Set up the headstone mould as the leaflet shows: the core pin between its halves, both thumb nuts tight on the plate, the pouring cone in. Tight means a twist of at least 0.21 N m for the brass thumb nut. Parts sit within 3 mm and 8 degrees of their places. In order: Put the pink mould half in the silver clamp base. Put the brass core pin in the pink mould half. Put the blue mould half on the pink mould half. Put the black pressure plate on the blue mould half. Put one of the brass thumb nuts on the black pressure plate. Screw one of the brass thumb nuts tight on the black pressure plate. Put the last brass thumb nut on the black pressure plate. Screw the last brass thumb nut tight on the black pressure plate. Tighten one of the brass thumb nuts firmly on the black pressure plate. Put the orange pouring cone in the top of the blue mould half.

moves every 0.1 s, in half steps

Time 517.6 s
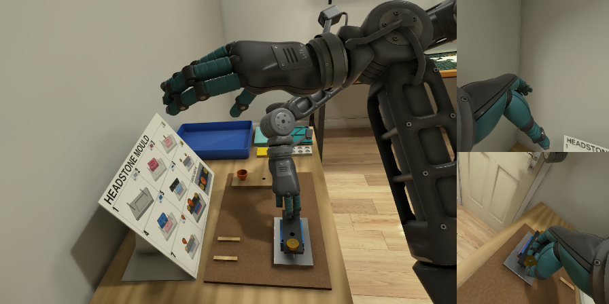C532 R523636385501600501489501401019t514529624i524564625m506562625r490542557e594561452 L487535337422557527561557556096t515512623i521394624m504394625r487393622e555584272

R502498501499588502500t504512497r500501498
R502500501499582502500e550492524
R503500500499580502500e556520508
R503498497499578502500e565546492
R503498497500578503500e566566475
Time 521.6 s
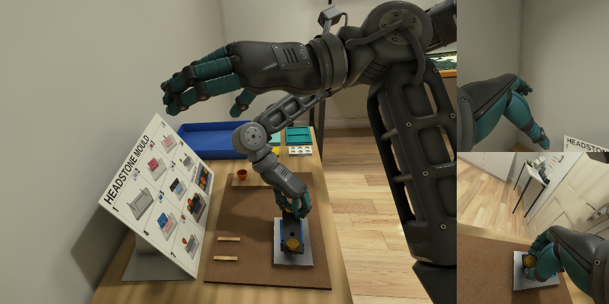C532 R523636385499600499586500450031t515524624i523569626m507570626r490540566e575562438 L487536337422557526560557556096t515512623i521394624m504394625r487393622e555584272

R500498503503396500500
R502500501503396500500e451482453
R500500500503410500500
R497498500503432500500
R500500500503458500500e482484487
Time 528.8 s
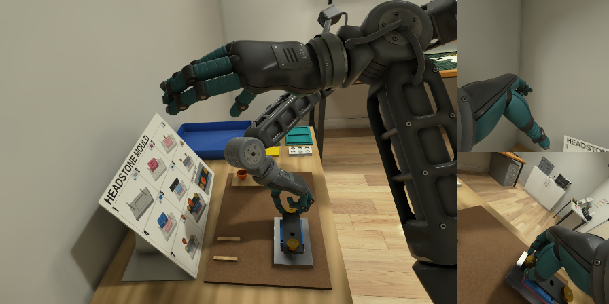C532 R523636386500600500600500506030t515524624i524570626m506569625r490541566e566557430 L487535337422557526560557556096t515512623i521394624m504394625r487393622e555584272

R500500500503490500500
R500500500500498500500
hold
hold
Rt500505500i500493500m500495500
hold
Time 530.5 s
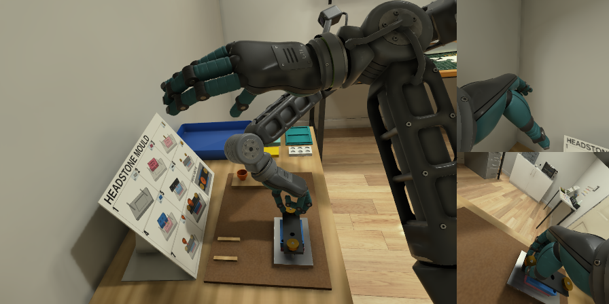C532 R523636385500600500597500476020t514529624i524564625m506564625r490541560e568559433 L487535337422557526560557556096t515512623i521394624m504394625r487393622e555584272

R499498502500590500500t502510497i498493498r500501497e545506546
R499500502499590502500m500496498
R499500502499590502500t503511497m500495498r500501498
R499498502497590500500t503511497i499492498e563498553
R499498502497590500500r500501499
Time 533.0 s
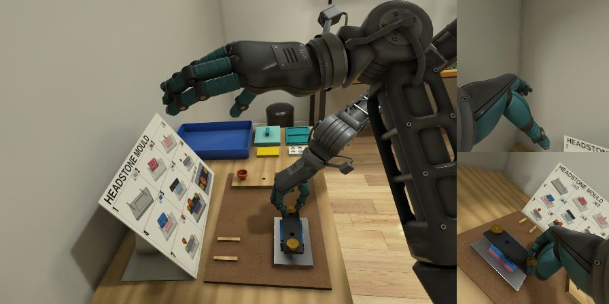C532 R524636385500600499400500496017t511530624i523562625m505563625r490543556e618579446 L487535337422557526560557556096t515512623i521394624m504394625r487393622e555584272

R502504501503528500500t510534485
R500502503503522500500
R500502503501520498500
R500504503501518498500t514534485m500483492
R502504501501516498500
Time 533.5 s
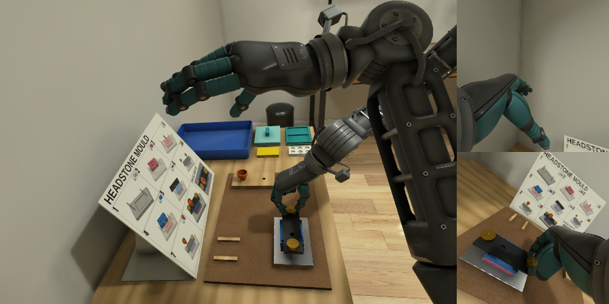C532 R524636385500600500401500517017t509530623i523562625m505563625r490543556e618584440 L487535337422557526560557556096t515512623i521394624m504394625r487393622e555584272

R502502501501514498500
R502504501500510500500
hold
hold
R500502500501510498500t513535484
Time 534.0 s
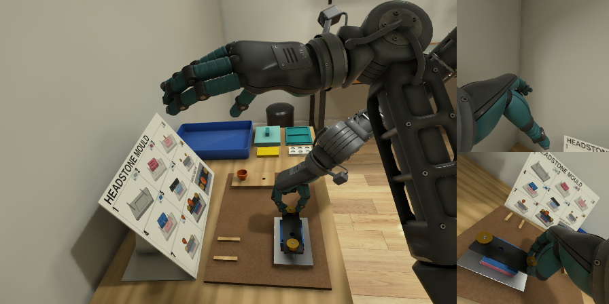C532 R524636385499600500403499523017t511530624i523562625m505562625r490543556e619585439 L487535337422557526560557556096t515512623i521394624m504394625r487393622e555584272

R501502498501520498500
R501502498500524500500
R501502498498522499500
R501502498498514499500
R501502498500506500500
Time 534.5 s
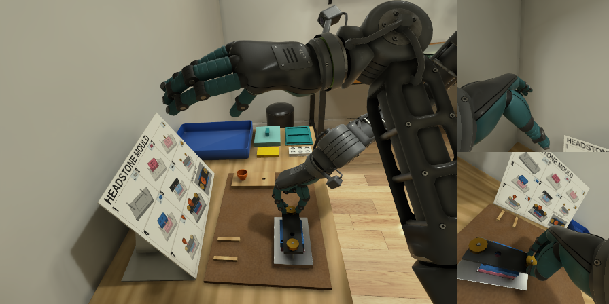C532 R524636385500600500408500539017t512530624i523562626m505562625r490543556e618589434 L487535337422557526560557556096t515512623i521394624m504394625r487393622e555584272

hold
hold
R500502497501508498500
R500502497501514498500
R500502497500510500500
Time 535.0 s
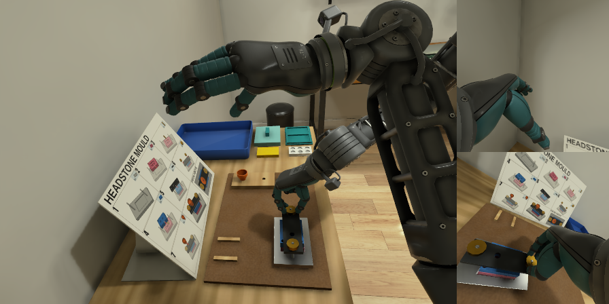C532 R524636385500600500410500544017t511530624i523562626m505563625r490543556e618590432 L487535337422557526560557556096t515512623i521394624m504394625r487393622e555584272

Rt515535484i497479492
hold
hold
R500502497500508500500
R500502497500514500500
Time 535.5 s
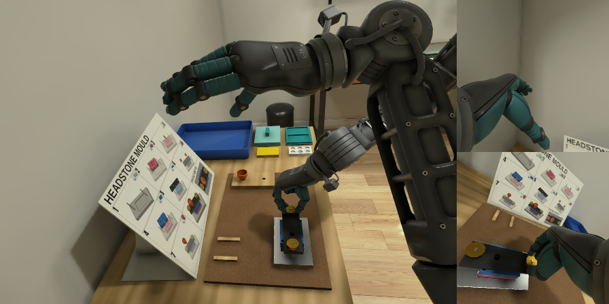C532 R524636385500600500411500547017t511530624i523562626m505563625r490543556e618591431 L487535337422557526560557556096t515512623i521394624m504394625r487393622e555584272

R500502497500512500500
Rt517536483
hold
hold
R502502501500510497500t502532486i498481492e494502495
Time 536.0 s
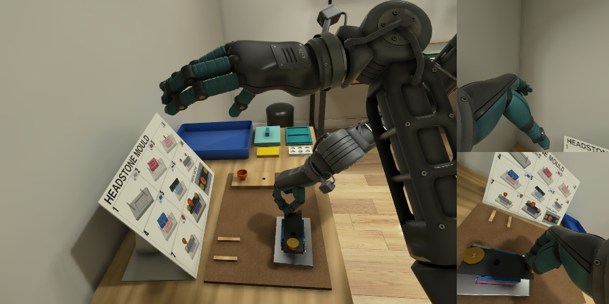C532 R523636386500600500414499552000t529551616i521554623m505555622r490543556e617592429 L486535337422557526560557556096t515512623i521394624m504394625r487393622e555584272

R505502497498516499500t491512495i499486495m500488495
R504502493500520500500t491512495
R505502494498520499500t491512495
R506502492498512499500t489485507i501504501m502504503r500497510
R506502492m502505503
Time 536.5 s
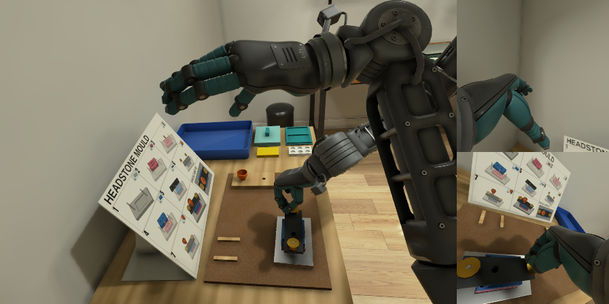C532 R523636385500600500423500564000t527549619i522556625m505557624r490541561e616594425 L487535337422557526560557556096t515512623i521394624m504394625r487393622e555584272

Rt489486506m502504503
Rt490486505i501500500
Rt488485505m500499500
R507504501t487486503
R507502501t485485503
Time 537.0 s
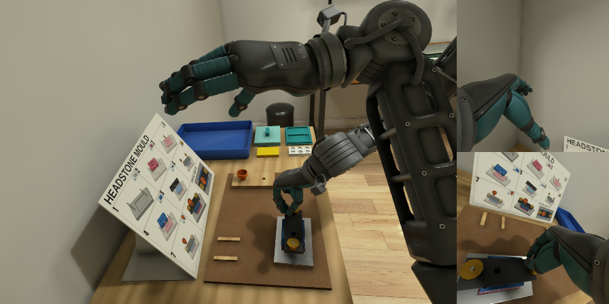C532 R522635385499600500423500564002t522541623i524558625m507559626r490540566e615594425 L486535337422557526560557556096t515512623i521394624m504394625r487393622e555584272

R510496501t484485502m500499499
R512492502t483486502
R510486503t484487501
R506480502t487491500
R503474503t489495499
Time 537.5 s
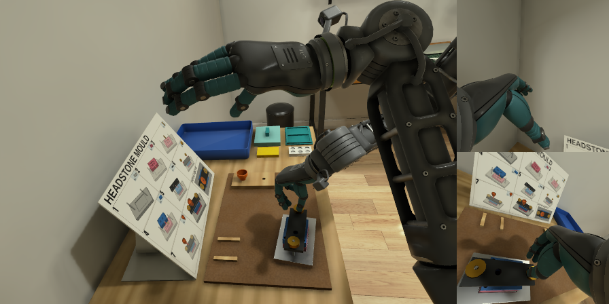C532 R524632385500600500423500564016t506526625i524558625m507558625r490540566e615594425 L487535337422557526560557556096t515512623i521394624m504394625r487393622e555584272

R502474501t500504500
R498482499t509508500
Rt510508500
hold
Rt503503499
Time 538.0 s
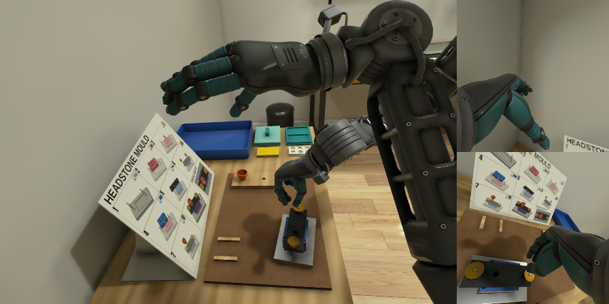C532 R523629385500600500423500564008t514534625i524558625m507558625r490540566e614593425 L487535337422557526560557556096t515512623i521394624m504394625r487393622e555584272

Rt501496500i500506500m500506500
Rt501485500i500516500m500516500
Rt500485500m500515500
hold
hold
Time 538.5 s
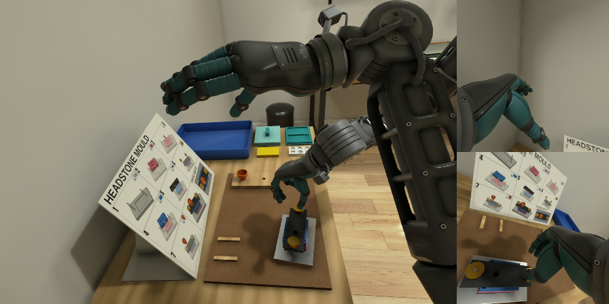C532 R523629385500600500423500564037t515521624i524573626m507573625r490540566e614593425 L487535337422557526560557556096t515512623i521394624m504394625r487393622e555584272

hold
hold
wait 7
R507500501500482500500t500501500i500499500m500499500
R512500502500460500500e520474551
R517502504500438500500e526454577
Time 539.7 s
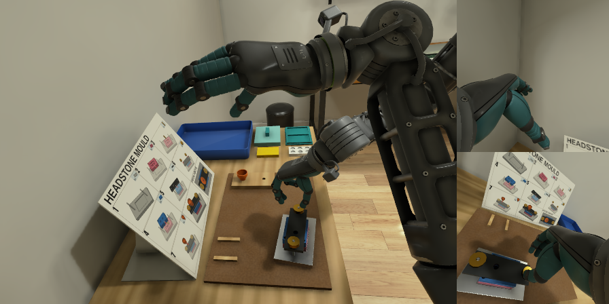C532 R525629385500600500412500547038t515520624i524573625m507573625r490540566e616591430 L487535337422557526560557556096t515512623i521394624m504394625r487393622e555584272

R517502504500420500500
R517504501500410500500
R516508500500406500500
R512510502498412499500
R507512504498422499500
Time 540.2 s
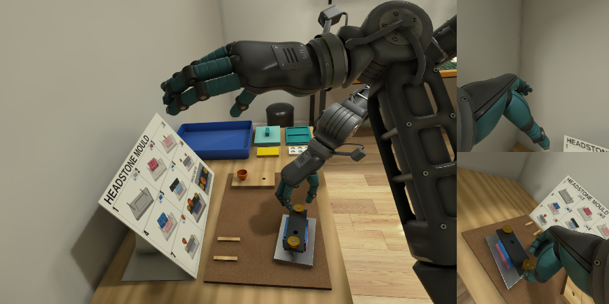C532 R529631386500600501405501470037t515520624i524573625m507573625r490540566e620573451 L487535337422557527560557556096t515512623i521394624m504394625r487393622e555584272

R503514503497442500500
R502518501497464500500
R500520500500482500500
R498518499500494500500
R500512500
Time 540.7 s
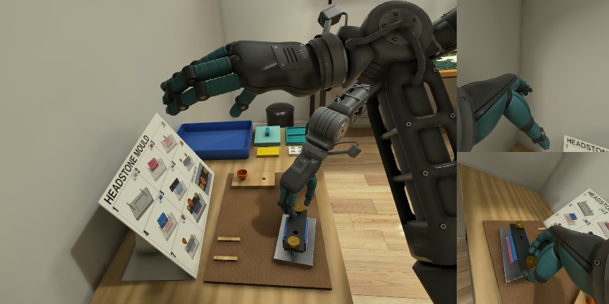C532 R529636386500600500415500448037t515520624i524573625m507573625r490540566e618568455 L487535337422557526560557556096t515512623i521394624m504394625r487393622e555584272

hold
R500500500
hold
hold
hold
Rt500506500i500494500m500495500
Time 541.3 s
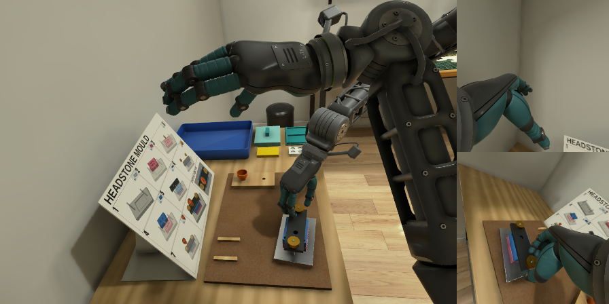C532 R529636386500600500414500448037t515521624i524573625m507573625r490540566e618568455 L487535337422557526560557556096t515512623i521394624m504394625r487393622e555584272

Rt500512500i500488500m500488500
Rt500512500i500487500m500488500
Rt500510500i500494500m500493500
Rt501506498i499497498m499497498
Rt502520492i498491496m499491495r500501498
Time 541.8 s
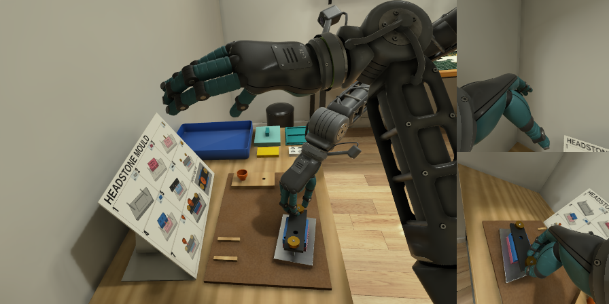C532 R529636386500600500414500448021t515529625i524564626m506566626r490540566e618568455 L487535337422557526560557556096t515512623i521394624m504394625r487393622e555584272

Rt504532486i497484494m499484492r500500497
Rt504534484i497482493m499482491r500500497
R500500500500504500500i497481493m499482492r500500497
R500502500500530500500t505533485m500482492r500500497
R498502499500560500500
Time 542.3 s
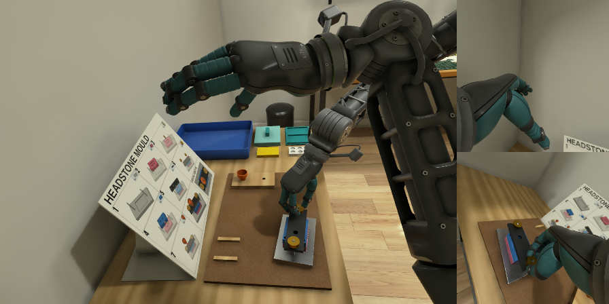C532 R529636386500600500410500455017t513531624i525562625m505565625r490541561e619569454 L487535337422557526560557556096t515512623i521394624m504394625r487393622e555584272

R498502499500574500500r500501497
R497504500500574500500t510533485i496484494m499481492
R497504503502554501500e509544458
R499502504502532501500t517534485m499480491r500501498
R500502503501520498500
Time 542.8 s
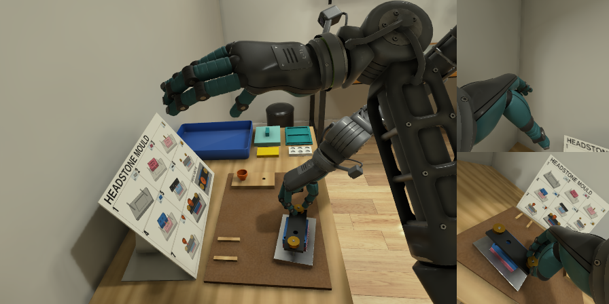C532 R529636385500600500400500506016t505532623i525560625m507565625r490542558e624581444 L487535337422557526560557556096t515512623i521394624m504394625r487393622e555584272

R500502503501518498500t520534485r500501498
R499502502500516500500
R502502501500514500500t521534484r500501499
R500502503501510498500
Rt510534484
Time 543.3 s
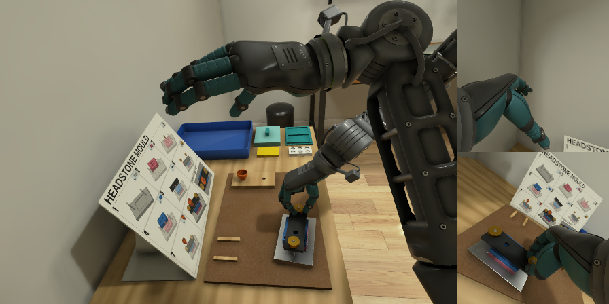C532 R529636385500600500402500518016t516531624i524559624m508566625r490543555e624585440 L487535337422557526560557556096t515512623i521394624m504394625r487393622e555584272

hold
Rt501527487m497479489
Rt493514494i498488496m498487495
Rt493508497i499491497m499495499
R504498498t492501501i499493498m500499501
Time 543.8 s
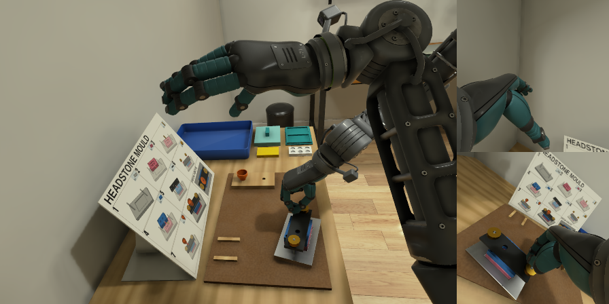C532 R528636385500600500402500519000t524551618i523556625m506552621r490543555e624585440 L487535337422557526560557556096t515512623i521394624m504394625r487393622e555584272

R504494498t492497502i499493498m500500501
R504490498t494488506i501501501m500505503r500498507
R504486498t494489505m500506503
R503482500t494490504m501506503r500499506
R504478501t494492503m500502502r500499505
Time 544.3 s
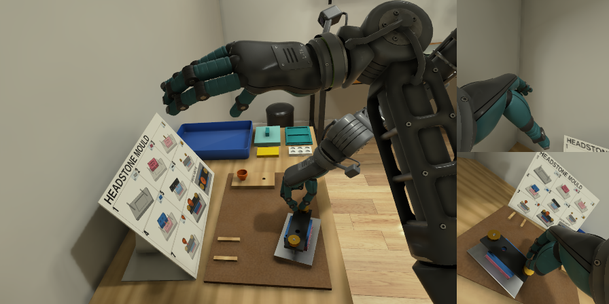C532 R529632385500600500402500519004t518540623i524558626m506559625r490541563e623584440 L487535337422557526560557556096t515512623i521394624m504394625r487393622e555584272

R500472500t496494502m500499501
R498478499t498497501m500499499
Rm500499499
R500498500
hold
hold
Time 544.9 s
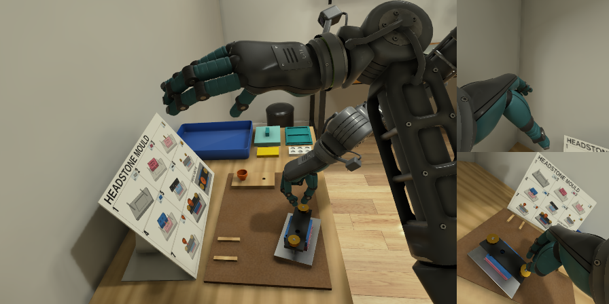C532 R529629385500600500402500519007t515536624i524558626m506558625r490540566e623584441 L487535337422557526560557556096t515512623i521394624m504394625r487393622e555584272

Rt500488500i500512500m500512500
Rt500483500i500516500m500516500
Rt500486500
hold
hold
